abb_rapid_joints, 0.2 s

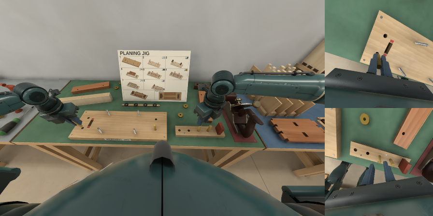R joints 92 50 -102 120 86 -79 42, 385 -182 104, 1 1 -100, 48 -88 0, 25. L joints 54 83 -67 109 81 -72 36, 399 411 74, 13 -5 -99, 17 -98 7, 11. Torso joints 438. Base. Head 0 49. Camera 107 0 513, 66 0 -75, 0 -100 0
T_ROB_R: MoveAbsJ [92.1,50.0,-102.5,119.7,85.5,-79.5,41.5], vmax, fine, tool0;
T_ROB_R: g_MoveTo 25.5;
T_ROB_L: MoveAbsJ [54.3,83.0,-66.9,109.3,81.5,-71.9,36.4], vmax, fine, tool0;
T_ROB_L: g_MoveTo 10.8;
Set_torso [437.6];
Set_base [0.0,0.0,0.0];
Set_head [0.0,48.7];

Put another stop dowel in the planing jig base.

T_ROB_L: MoveAbsJ [59.4,82.2,-73.1,111.8,76.1,-73.5,41.3], vmax, fine, tool0;
T_ROB_L: g_MoveTo 0.3;
Set_base [-0.1,0.0,0.0];
